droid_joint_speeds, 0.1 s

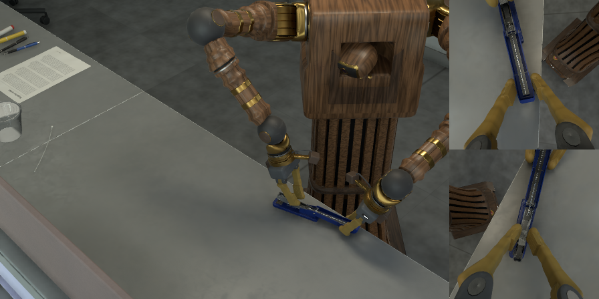R joints 124 36 25 116 102 21 -2, 437 -200 47, 17 30 -94, 87 -49 0, 12. L joints 83 2 74 53 126 64 -80, 510 -68 21, -24 -44 -87, -87 49 0, 26. Torso joints 324. Camera 1771 -291 1298, -77 -5 -63, -3 100 -4

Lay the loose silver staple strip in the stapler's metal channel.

[0.00, 0.00, 0.00, 0.00, 0.00, 0.00, 0.00, 0.90, 0.00, 0.00, 0.00, 0.00, 0.00, 0.00, 0.00, 0.79, 0.000]
